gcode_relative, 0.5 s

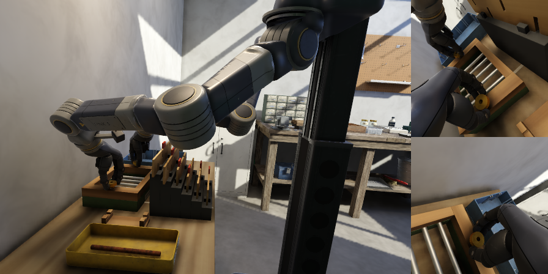R 539 -23 81, -1 0 -100, 61 -79 0, 26, tips 15 27 124, 24 67 126, 6 67 125, -10 43 56, -22 42 51. L 535 177 80, 0 0 -100, 12 99 0, 25, tips 15 -27 124, 24 -67 126, 6 -67 126, -10 -43 56, -22 -42 51. Base. Camera 209 765 369, 9 -97 -21, -99 -10 7

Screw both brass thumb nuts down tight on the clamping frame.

T1 G91 G1 X-0.6 Y-0.6 Z0.6 A0.4 B-0.3 C51.9 S33.4
T1 M100 (thumb) 0.2 -2.5 0.1
T1 M100 (index) 0.1 3.7 0.3
T1 M100 (middle) -0.1 2.6 -0.7
T1 M100 (ring) 0.5 0.5 2.6
T1 M100 (little) 0.3 -1.2 2.2
T2 G91 G1 X-1.7 Y-0.5 Z0.0 A0.3 B0.0 C51.7 S33.4
T2 M100 (thumb) 0.0 3.2 0.1
T2 M100 (index) 0.2 -2.3 0.0
T2 M100 (middle) 0.0 -2.5 0.1
T2 M100 (ring) 0.1 2.2 4.1
T2 M100 (little) -0.5 1.0 3.7
